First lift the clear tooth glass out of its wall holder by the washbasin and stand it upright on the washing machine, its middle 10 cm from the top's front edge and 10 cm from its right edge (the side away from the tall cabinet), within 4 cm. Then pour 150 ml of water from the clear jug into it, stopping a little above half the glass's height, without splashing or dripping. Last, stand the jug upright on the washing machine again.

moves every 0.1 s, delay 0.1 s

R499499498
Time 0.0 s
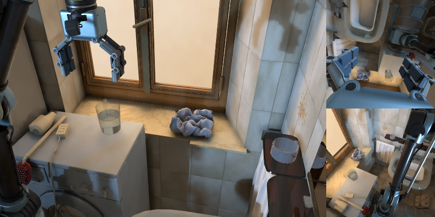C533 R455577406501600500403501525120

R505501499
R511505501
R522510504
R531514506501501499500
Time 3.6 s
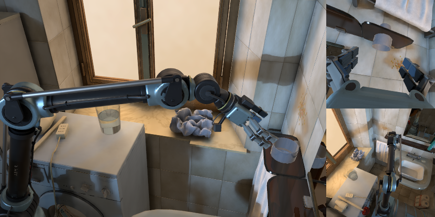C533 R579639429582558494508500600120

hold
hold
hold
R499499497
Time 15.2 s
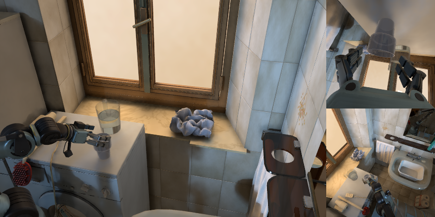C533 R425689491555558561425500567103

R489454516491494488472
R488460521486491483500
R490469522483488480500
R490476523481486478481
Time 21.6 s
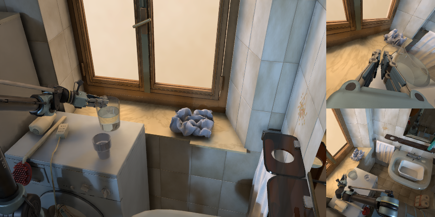C533 R417693563584542536540497408010

R499488499
R499493499
R499496498497500498500
hold
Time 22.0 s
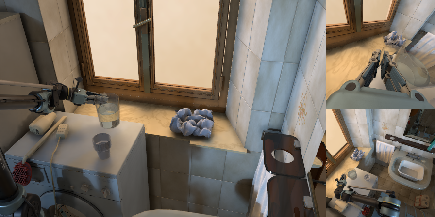C533 R416690563584541536540497409010

R500497499497500497500
hold
R499497499497500498500
R499496498
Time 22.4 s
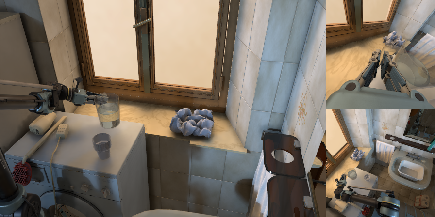C533 R417690564584541535540496409010

hold
R499495497
R498494496497500498500
R496492493
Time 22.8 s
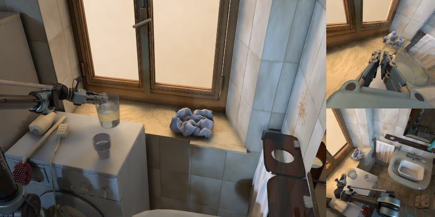C533 R416689563584541535540495409010

R495491490
R494491486498502499500
R493493484498503499500
R493498481498505498500
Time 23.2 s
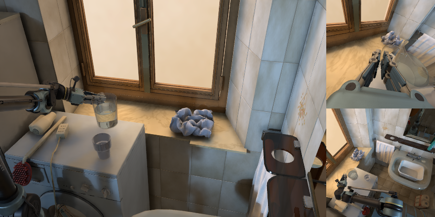C533 R414687559585541533538495408010

R494502481498507498500
R496503483500507499500
R497501486502507500500
R498497488504505501500
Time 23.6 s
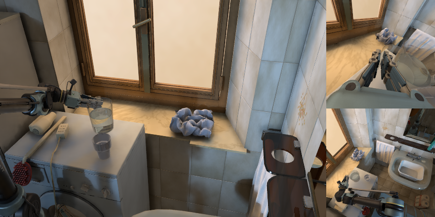C533 R412689552588540526530497405010

R499493491507504501500
R500490491509502502500
R500489492508502502500
R500488492508501501500
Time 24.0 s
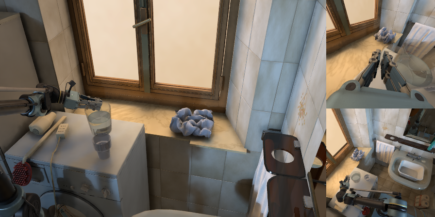C533 R412687548587541527524512404010

R500487493509500501500
R501486492509500501500
R501487491508500501500
R501488491508500501500
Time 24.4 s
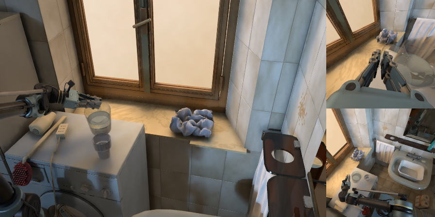C533 R413683546586539533523529407010

R501488491508500501500
R501489492506500501500
R500490492505500501500
R500491493504500500500
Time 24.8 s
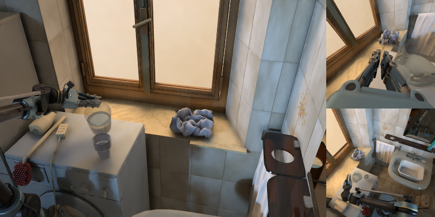C533 R413679542584537539522542412010

R501492493504500500500
R501493494503501500500
R500494495502501500500
R500495496
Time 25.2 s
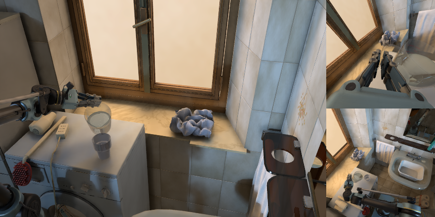C533 R414677540584536541521548415010

R500496496500500499500
hold
R499497498
hold
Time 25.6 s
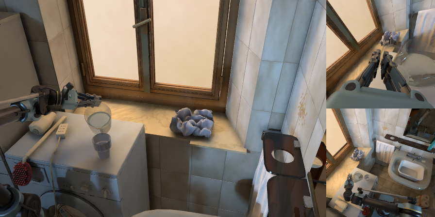C533 R414677540584535542521551416010

R499496499499500500500
hold
R499497498
hold
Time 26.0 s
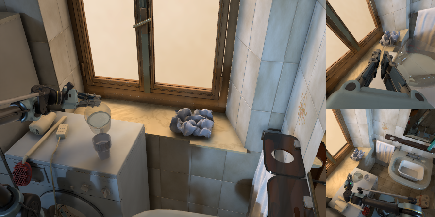C533 R414676540584535542520551416010

hold
hold
hold
hold
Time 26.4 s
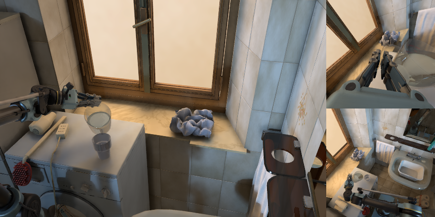C533 R414676540584535542520551416010

hold
hold
hold
hold
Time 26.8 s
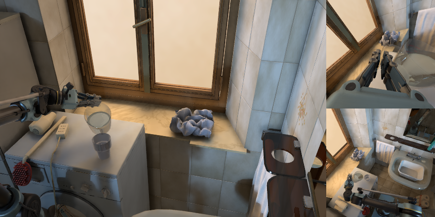C533 R414676540584535542520551416010

hold
hold
hold
hold
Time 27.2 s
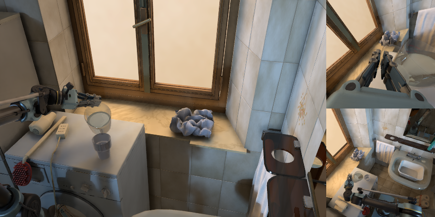C533 R414676540584535542520551416010

R502494495502500500500
R504492492505500501500
R503489490507500501500
R502486491507500501500
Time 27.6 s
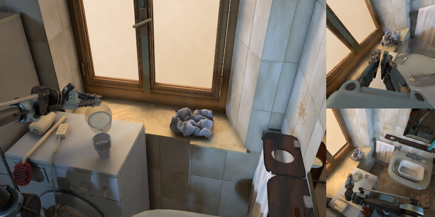C533 R415675538583534544519557420010

R501485492507500501500
R500487493506500501500
R500488494505500500500
R500490495504500500500
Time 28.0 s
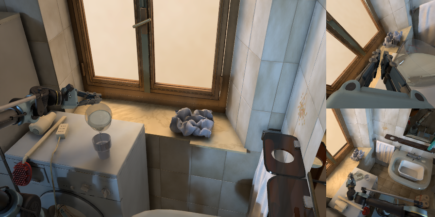C533 R416670535582531548518567428010

R500491495504500500500
R500491495503500500500
R500492496502500500500
R500494496502501500500
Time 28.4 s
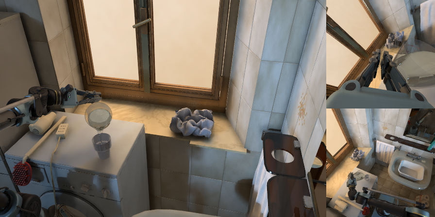C533 R416667534581528551517572432010

R500495496502501500500
R500495497501500500500
hold
R499496498
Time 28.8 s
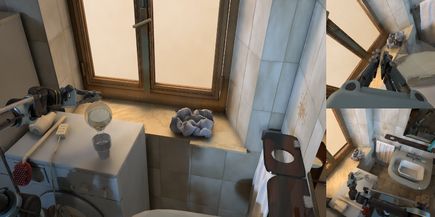C533 R417666533581528551516574435010

hold
hold
R500497499500500499500
hold
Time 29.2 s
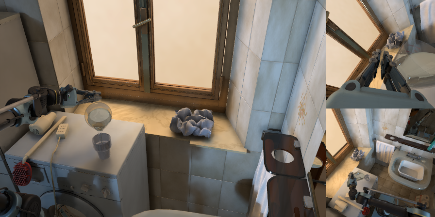C533 R416666533581527551516574435010

hold
R499498498499500500500
hold
hold
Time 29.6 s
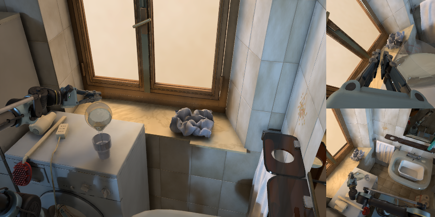C533 R416666533581527551516575435010

hold
hold
hold
hold
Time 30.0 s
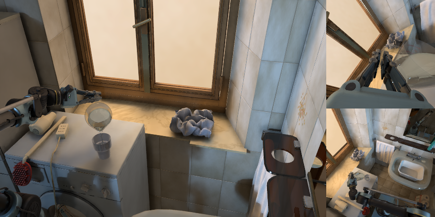C533 R417666533581527551516574435010

hold
hold
hold
hold
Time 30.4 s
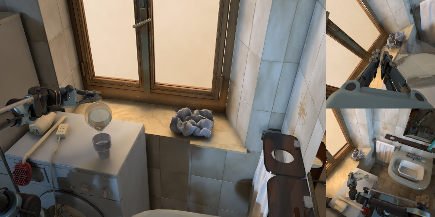C533 R417666533581527551516574435010

hold
hold
hold
hold
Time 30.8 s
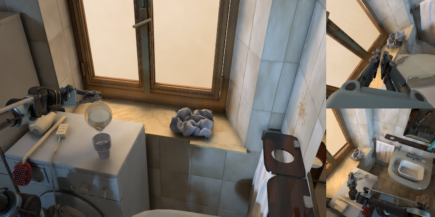C533 R416666533581527551516574435010

hold
hold
hold
hold
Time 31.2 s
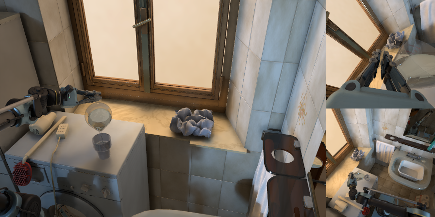C533 R416666533581527551516574435010

hold
hold
hold
hold
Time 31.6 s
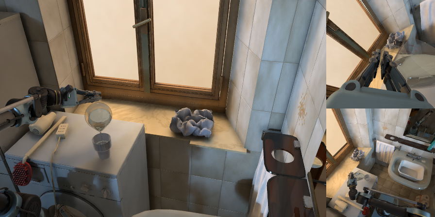C533 R416666533581527551516574435010

hold
hold
hold
hold
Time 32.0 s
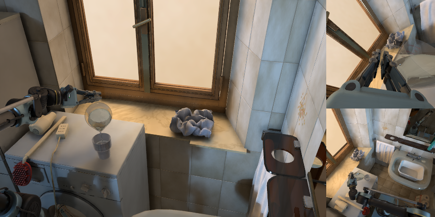C533 R416666533581527551516574435010

R499498499499500499500
R498504503493500498500
R497510507487500497500
R497514509485500496500
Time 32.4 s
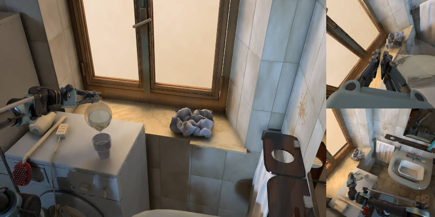C533 R416668534582529549517570430010

R497514508485500496500
R497513509486500497500
R497510510488500497500
R497508509489499498500
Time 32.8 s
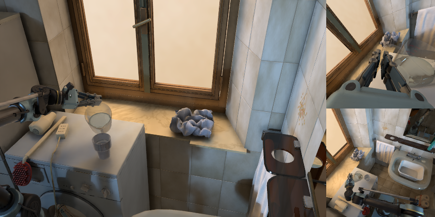C533 R415675539584534542520553418010

R496508508489499498500
R497508507489500497500
R497508509488500497500
R497508508487500497500
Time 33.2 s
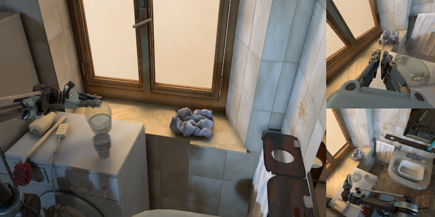C533 R414680543585537537522539411010

R497508507486500497500
R498509506486500496500
R498509506486500496500
R498508506486499497500
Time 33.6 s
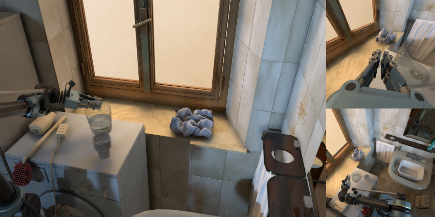C533 R413685547587539530523520405010

R498506506486498497500
R499505507486497496500
R499503509487496496500
R501497515491493498500
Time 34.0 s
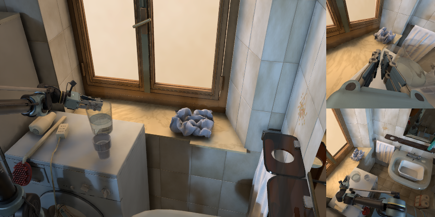C533 R413689550588540525527501404010

R503492519494490499500
R505499522497491499500
R506508521498494499500
R505514516498497499500
